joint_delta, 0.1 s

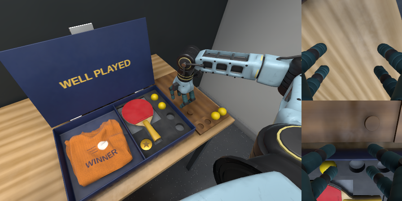R joints 74 79 -85 106 -99 81 28, 430 -392 897, 1 -4 -100, -100 -1 -1, 43, tips 19 -30 131, 19 29 131, -19 30 131, -19 -30 131. L joints 84 75 -80 123 91 -94 18, 396 286 991, 0 0 -100, -87 50 0, 69, tips 19 43 131, 19 -42 131, -19 -43 131, -19 43 131. Torso joints 706. Base. Head -32 49. Camera 120 -41 1403, 56 -35 -75, -52 -85 0

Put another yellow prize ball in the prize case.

R487579499532515478454499t500500500i500500500m500500500r500500500 L500500500500500500500501t500500500i500500500m500500500r500500500 E501500
